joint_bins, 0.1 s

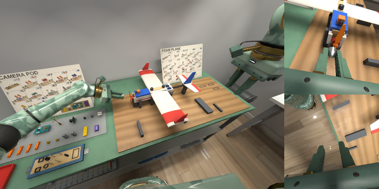R joints 112 81 -80 119 159 -141 5, 366 -392 323, 0 0 -100, 100 0 0, 32. L joints 66 35 -71 78 132 -53 -52, 570 61 129, 14 -86 -50, -99 -17 0, 17. Torso joints 326. Base. Head -8 46. Camera 151 -11 563, 69 -10 -72, -14 -99 0

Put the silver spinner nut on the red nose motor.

128 128 128 128 128 128 128 74 128 128 127 128 129 129 127 0 128 128 128 128 128 128
